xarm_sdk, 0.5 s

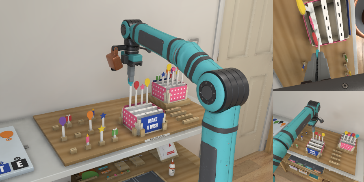R 578 -251 245, 0 0 -100, -92 40 0, 2. Base. Camera -136 785 654, 51 -78 -35, -83 -56 4
arm.set_servo_cartesian([577.7, -250.7, 244.9, 179.9, 0.1, -113.4])
arm.set_gripper_position(13)
base.move(0.0, 0.0, 0.0)

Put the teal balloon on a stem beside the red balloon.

arm.set_servo_cartesian([577.8, -249.1, 243.3, 180.0, 0.0, -113.4])
arm.set_gripper_position(3)
base.move(0.1, 0.1, 0.0)
